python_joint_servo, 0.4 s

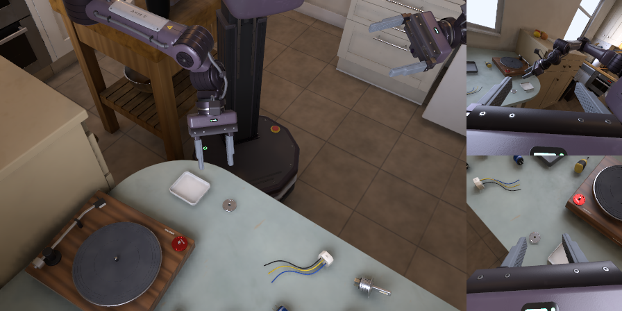R joints 89 71 -98 119 -60 -35 -46, 531 -311 151, 58 -13 -80, -11 -99 8, 61. L joints 66 48 -48 85 -65 54 -118, 529 88 379, -14 -98 -13, -95 9 29, 110. Torso joints 732. Camera 1072 -467 882, -58 22 -78, 34 94 1
right.servo_j([1.555, 1.246, -1.707, 2.069, -1.055, -0.612, -0.810])
right.gripper.move(0.061)
left.servo_j([1.149, 0.846, -0.830, 1.480, -1.127, 0.943, -2.056])
left.gripper.move(0.110)
torso.move(0.732)

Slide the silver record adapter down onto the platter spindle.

right.servo_j([1.400, 1.084, -1.749, 1.839, -0.857, -0.582, -0.853])
left.servo_j([1.147, 0.847, -0.828, 1.482, -1.126, 0.943, -2.055])
